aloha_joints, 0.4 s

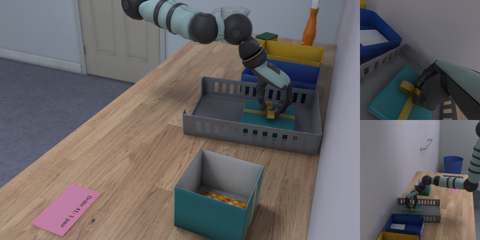R joints -40 2 91 -32 -56 2, 273 378 59, 0 -1 -100, 33 94 0, 23, tips 15 26 125, 22 64 125, 5 64 126, -12 64 122, -31 59 109. Torso joints 526. Base. Camera 1111 15 525, -85 11 -51, 12 99 2
[-0.706, 0.034, 1.590, -0.564, -0.975, 0.040, 0.24, 0.015, 0.026, 0.125, 0.022, 0.064, 0.125, 0.005, 0.064, 0.126, -0.012, 0.064, 0.122, -0.031, 0.059, 0.109, 0.526, 0.000, 0.000, 0.000]

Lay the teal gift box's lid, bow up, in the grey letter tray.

[-0.646, 0.093, 1.782, -0.948, -1.153, 0.410, 0.57, 0.015, 0.010, 0.125, 0.024, 0.082, 0.126, 0.005, 0.083, 0.126, -0.014, 0.083, 0.122, -0.036, 0.082, 0.109, 0.526, 0.000, 0.000, 0.000]
